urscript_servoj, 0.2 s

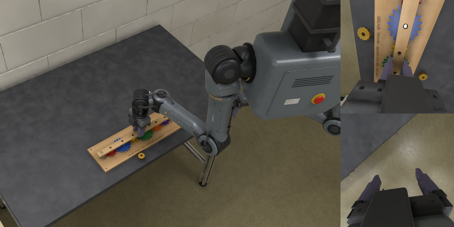R joints -11 14 -47 116 6 -99 43, 242 -38 939, 0 0 -100, 0 -100 0, 94. L joints -13 -6 32 106 45 -93 39, 243 454 891, 0 0 -100, 90 44 0, 25. Torso joints 612. Base. Camera -851 736 2342, 61 -23 -76, -23 -97 11
servoj([-0.1911, 0.2382, -0.8229, 2.0316, 0.1067, -1.7288, 0.7433]) # right
rq_move(0) # right
servoj([-0.2342, -0.1115, 0.5576, 1.8558, 0.7793, -1.6145, 0.6817]) # left
rq_move(187) # left
set_torso([0.612])
set_base([0.000, 0.000, 0.0000])

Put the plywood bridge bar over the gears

servoj([-0.2225, -0.1246, 0.5727, 1.8409, 0.7744, -1.5968, 0.6689]) # left
rq_move(255) # left
set_base([0.000, 0.000, -0.0001])
